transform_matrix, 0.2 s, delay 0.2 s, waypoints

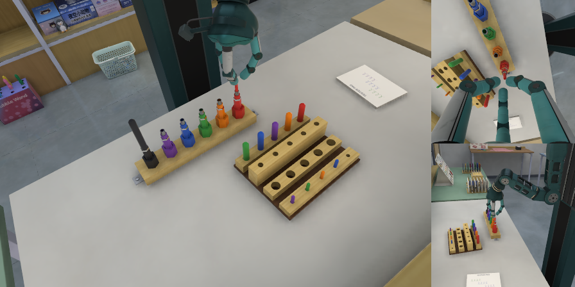R 330 -102 156, 0 0 -100, -56 83 0, 14, tips 0 -15 152, 13 7 152, -14 8 152. Camera 746 -411 546, -56 31 -77, 59 80 -11
matrix: -0.830 -0.557 -0.001 0.330 -0.557 0.830 -0.004 -0.102 0.003 -0.003 -1.000 0.156; gripper: 0.014; thumb: 0.000 -0.015 0.152; index: 0.013 0.007 0.152; middle: -0.014 0.008 0.152

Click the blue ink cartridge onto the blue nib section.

matrix: -0.830 -0.558 0.002 0.450 -0.558 0.830 -0.001 -0.089 -0.001 -0.002 -1.000 0.152; gripper: 0.015; thumb: 0.000 -0.016 0.152; index: 0.013 0.008 0.152
